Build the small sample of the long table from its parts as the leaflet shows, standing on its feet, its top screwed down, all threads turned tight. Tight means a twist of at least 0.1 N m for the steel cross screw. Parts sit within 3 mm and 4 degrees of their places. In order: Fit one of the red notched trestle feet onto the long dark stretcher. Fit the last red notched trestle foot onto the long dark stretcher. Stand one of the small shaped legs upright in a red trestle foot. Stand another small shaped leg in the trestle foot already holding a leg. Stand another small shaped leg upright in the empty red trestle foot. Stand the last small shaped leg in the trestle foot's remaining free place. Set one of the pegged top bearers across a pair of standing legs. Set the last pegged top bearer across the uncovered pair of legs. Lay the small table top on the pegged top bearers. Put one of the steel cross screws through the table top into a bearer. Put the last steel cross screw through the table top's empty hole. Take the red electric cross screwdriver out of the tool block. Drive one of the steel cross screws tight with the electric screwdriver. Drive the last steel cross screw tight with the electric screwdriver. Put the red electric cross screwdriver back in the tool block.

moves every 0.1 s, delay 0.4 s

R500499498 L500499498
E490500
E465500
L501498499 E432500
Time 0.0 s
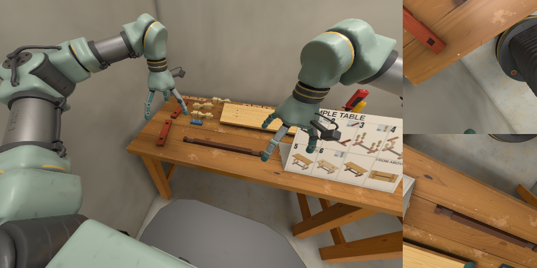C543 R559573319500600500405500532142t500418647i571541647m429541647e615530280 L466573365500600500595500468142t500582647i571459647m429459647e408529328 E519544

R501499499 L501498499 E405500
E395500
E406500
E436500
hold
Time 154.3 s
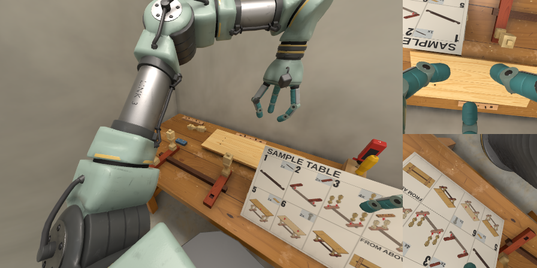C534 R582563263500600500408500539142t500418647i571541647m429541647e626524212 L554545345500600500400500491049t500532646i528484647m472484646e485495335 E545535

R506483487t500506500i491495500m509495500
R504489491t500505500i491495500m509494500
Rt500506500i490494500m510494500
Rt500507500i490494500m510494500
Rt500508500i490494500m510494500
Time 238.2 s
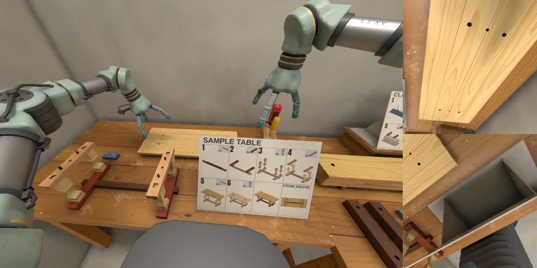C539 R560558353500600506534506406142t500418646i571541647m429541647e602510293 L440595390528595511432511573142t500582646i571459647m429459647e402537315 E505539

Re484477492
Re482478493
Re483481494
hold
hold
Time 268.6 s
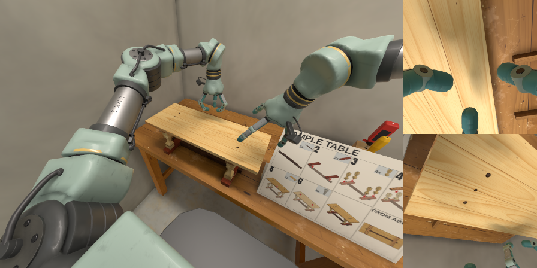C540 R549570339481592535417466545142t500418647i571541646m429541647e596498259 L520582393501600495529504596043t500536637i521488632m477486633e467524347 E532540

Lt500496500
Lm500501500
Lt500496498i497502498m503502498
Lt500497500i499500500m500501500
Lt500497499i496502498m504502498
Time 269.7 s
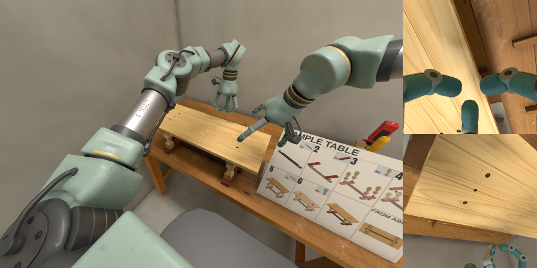C540 R549570339481592535417466544142t500418647i571541646m429541647e596498259 L528582392496600494536507593023t500520632i516490632m484490632e481526345 E532540

B501503500
B506511500
B512522500
B518533500
B523543500
B527550500
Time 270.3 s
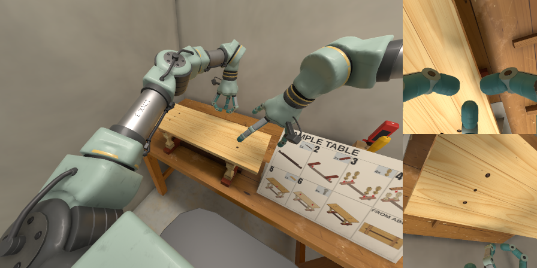C539 R549569339481592535417465544142t500418647i571541646m429541647e595498261 L528582392496600494536507593024t500520633i517490632m483490632e480526346 E532540

B529554500
B530556500
B529555500
B527551500
B524545501
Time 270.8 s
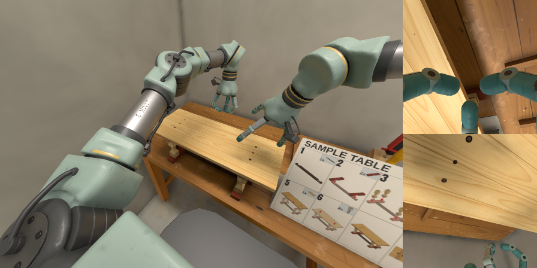C540 R549570339481592535417466544142t500418647i571541646m429541647e594498263 L528583392496600494536507593024t500520633i517490632m483490632e479526348 E532540

B520537501
B514527500
B508515500
hold
hold
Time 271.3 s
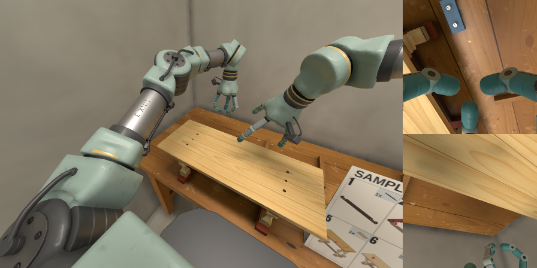C540 R550570338481592535417466545142t500418647i571541646m429541647e597497257 L529583391497600494536507593024t500520633i517490632m483490632e481525343 E532540

hold
hold
L496502502
hold
hold
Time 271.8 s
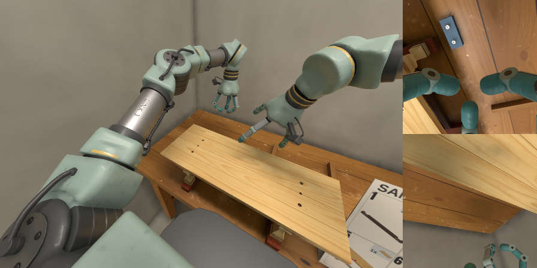C540 R550569338481592535417466544142t500418647i571541646m429541647e596498259 L529582391496600494536507593024t500520633i517490632m483490632e480525345 E532540

hold
hold
L499504495
L498511494
L495525491
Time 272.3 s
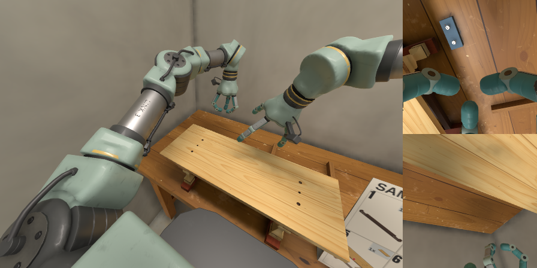C540 R549570339481592535417466545142t500418647i571541646m429541647e596498259 L528583392496600494536507593024t500520633i517490632m483490632e480526344 E532540

L493537488
L491550484
L490558481
L489563480
L488565480
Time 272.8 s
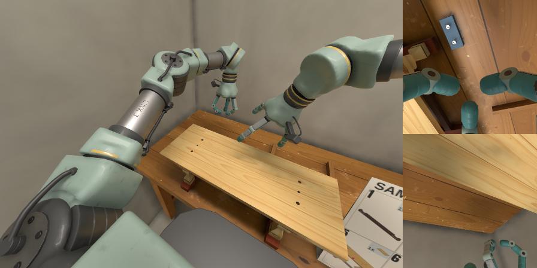C540 R549570339481592535417466544142t500418647i571541646m429541647e595498259 L528587391496600494536507593024t500520633i517490632m483490632e476528347 E532540

L487566480
L486563481
L489549485
L493531489
L496515494
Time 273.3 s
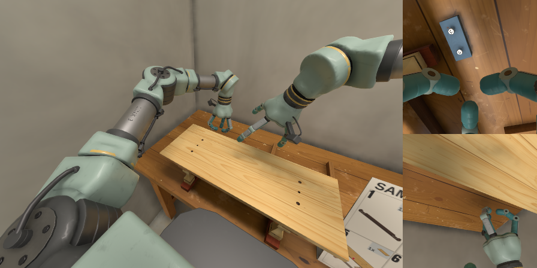C540 R549570339481592535417466544142t500418647i571541646m429541647e596498259 L523614383496600494536507593024t500520633i517490632m483490632e466540351 E532540

hold
hold
hold
hold
hold
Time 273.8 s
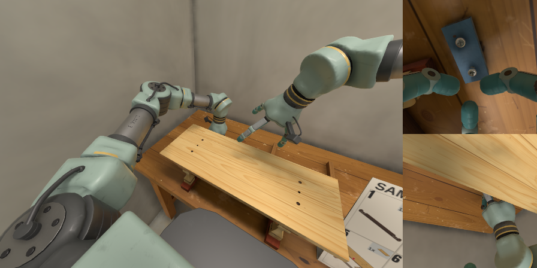C540 R549570339481592535417466544142t500418647i571541646m429541647e596498259 L520628380496600494536507593024t500520633i517490632m483490632e462548352 E532540

L500498499
L500498500
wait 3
L500502498
L500507498500501500500
L500513498
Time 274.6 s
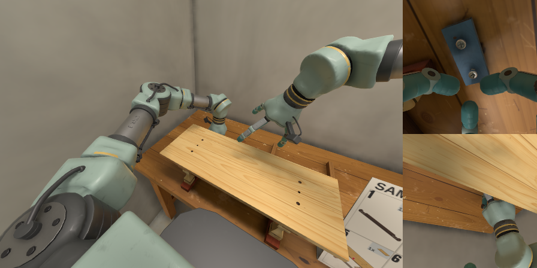C540 R549570339481592535417466544142t500418647i571541646m429541647e596498259 L520628380496600494536507593024t500520633i517490632m483490632e462548352 E532540

L500516499
L500516499
L500514499501501500500
L500510498
L500506498
L500503498
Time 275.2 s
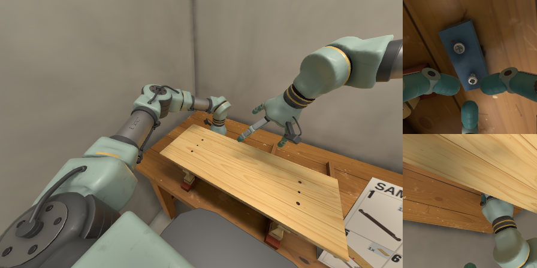C540 R549570339481592535417466544142t500418647i571541646m429541647e596498259 L520633380496600494537507593024t500520633i517490632m483490632e463551352 E532540

hold
hold
hold
Lt500495500i496503500m504502500
hold
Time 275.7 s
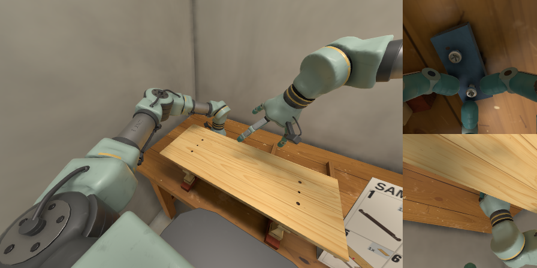C540 R549570339481592535417466544142t500418647i571541646m429541647e596498259 L520637380496600494538507592024t500520633i517490632m483490632e463553352 E532540

Lt500495500m504503500
Lt500496500i496502500m504503500
Lt500496500i496502500m504503500
Lt500496500i496502500m504502500
Lt500496500i496502500m505502500
Lt500499499i498501498m502501498
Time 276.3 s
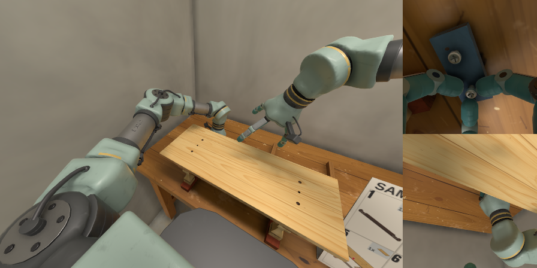C540 R549570339481592535417466544142t500418647i571541646m429541647e596498259 L520637380496600494538507592013t500514633i513493632m487493633e463553352 E532540

Lt500498497i496503496m505503496
hold
L500498499i496502497m504502497
L500497499
L500494498
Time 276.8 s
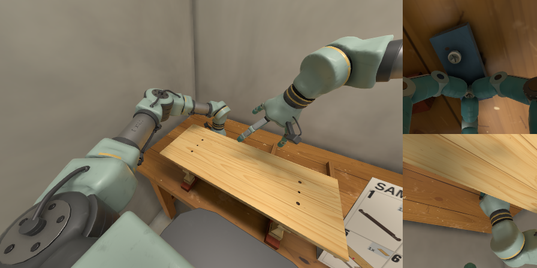C540 R549570339481592535417466544142t500418647i571541646m429541647e596498259 L520637380496600494538507592007t500511632i510495632m490495633e463553352 E532540

L500491498t500498499
L500487498
L500483499
L500480498
L500479498
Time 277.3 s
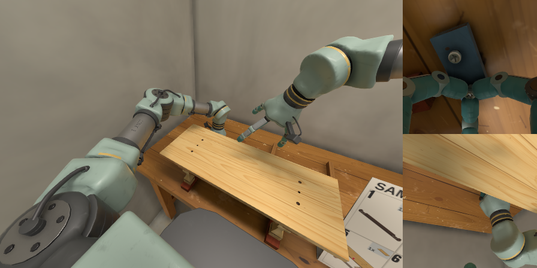C540 R549570339481592535417466544142t500418647i571541646m429541647e596498259 L520635380496600494538507592007t500511632i510495632m490495632e463553352 E532540

L500483498
L500488499
hold
hold
hold
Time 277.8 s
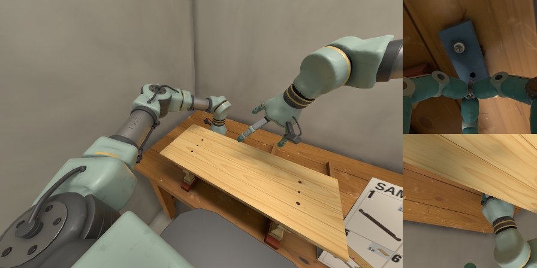C540 R549570339481592535417466544142t500418647i571541646m429541647e596498259 L520629380496600495538506592007t500511632i510495632m490495632e462548352 E532540

L500493498
L500486498
L500472498
L500458498
L500444498
L501434498
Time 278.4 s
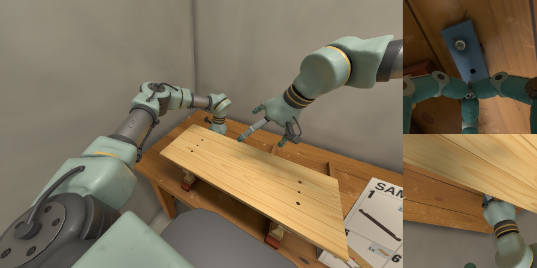C540 R549570339481592535417466544142t500418647i571541646m429541647e596498259 L520627380496600494538507592007t500511632i510495632m490495632e461547352 E532540

L501428498
L499427496500499500500
L493436488500494500500
L486448476500487500500i497501498m503503497
L476464461500479500500
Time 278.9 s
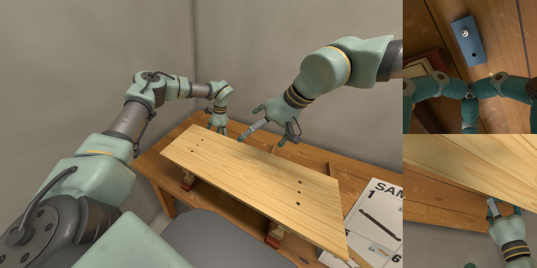C540 R549570339481592535417466544142t500418647i571541646m429541647e596498259 L520609380497600495538506592007t500511632i510495632m490495632e460535350 E532540

L468477449500472500500
L461486442499469500500
L459490439499468499500
L460493441499469499500
L464498446499472500500
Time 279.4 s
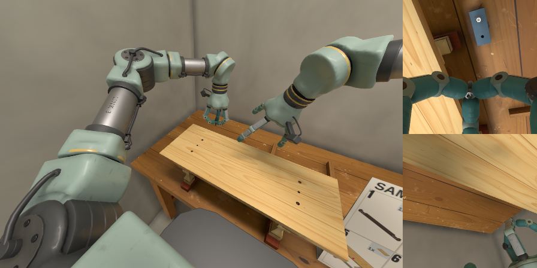C540 R549570339481592535417466544142t500418647i571541646m429541647e596498259 L513586370498600495519506598007t500511632i510494632m490496632e449523347 E532540

L474508461499480500500
L485517476e484511498
L494517489
Li497502498m504501498
hold
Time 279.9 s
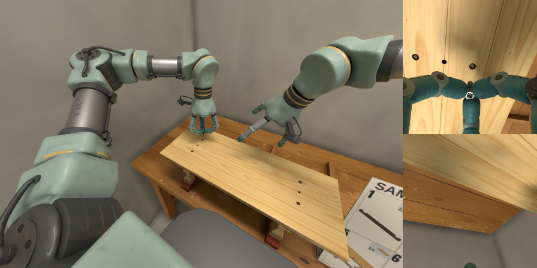C540 R550570339481592535417466544142t500418647i571541646m429541647e596498259 L499585349502600494479506598007t500511632i510494632m490496632e428525343 E532540

hold
hold
L500500498501500502500
L500503498502500503500
L500504499504500504500
